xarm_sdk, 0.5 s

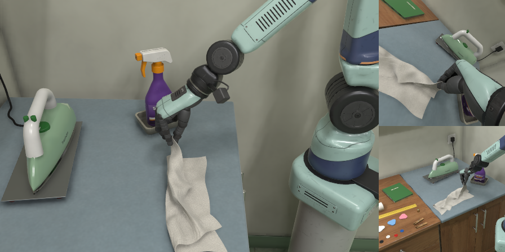R 280 342 78, 3 4 -100, 56 83 5, 0, tips 13 42 125, 18 52 126, 3 48 124, -10 43 56, -22 42 50. Camera -288 812 635, 60 -56 -57, -68 -73 0
arm.set_servo_cartesian([280.4, 341.7, 77.7, 177.2, -0.1, 145.8])
arm.set_gripper_position(0)
arm.move_thumb(13.4, 41.8, 125.2)
arm.move_index(17.6, 52.2, 125.9)
arm.move_middle(2.5, 48.5, 124.2)
arm.move_ring(-10.0, 42.7, 55.6)
arm.move_little(-21.6, 41.6, 50.4)

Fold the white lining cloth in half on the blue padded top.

arm.set_servo_cartesian([262.4, 314.2, 54.9, 176.7, 0.0, 145.8])
arm.move_thumb(18.1, 70.5, 112.7)
arm.move_index(19.5, 35.6, 119.3)
arm.move_middle(5.3, 39.0, 118.6)
arm.move_ring(-10.0, 42.5, 55.8)
arm.move_little(-21.2, 41.6, 50.5)
